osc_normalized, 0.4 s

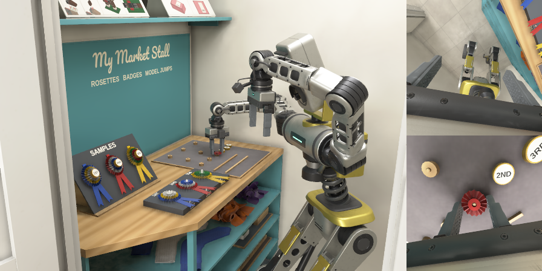R 260 -551 893, 0 0 -100, -95 -31 0, 44. L 313 135 1192, 0 0 -100, 0 -100 0, 110. Base. Camera 789 1346 1533, -23 -93 -27, -97 24 0

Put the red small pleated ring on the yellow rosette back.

[0.003, 0.006, 0.106, 0.000, 0.000, 0.000, 0.25, 0.000, 0.000, 0.000, 0.000, 0.000, 0.000, -1.00, 0.000, 0.000, 0.000]
